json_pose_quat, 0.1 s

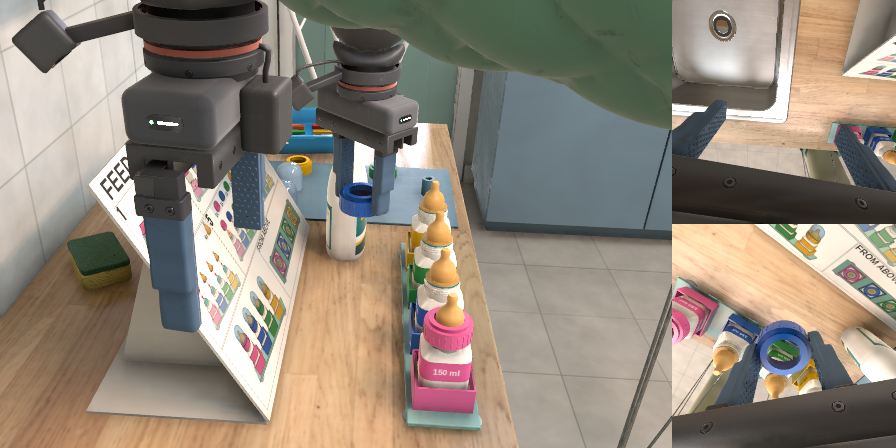R 597 176 1088, 0 -1 -100, 81 -58 0, 48. L 633 527 1207, 0 0 -100, 0 -100 0, 110. Base. Camera 492 874 1430, 17 -86 -48, -98 -20 2
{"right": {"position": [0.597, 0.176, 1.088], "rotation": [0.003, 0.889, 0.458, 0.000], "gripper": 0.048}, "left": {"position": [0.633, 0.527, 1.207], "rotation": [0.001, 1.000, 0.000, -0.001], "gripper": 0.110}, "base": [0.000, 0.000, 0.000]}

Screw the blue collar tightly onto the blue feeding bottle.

{"right": {"position": [0.547, 0.190, 1.084], "rotation": [0.001, 0.854, 0.520, 0.000], "gripper": 0.040}}
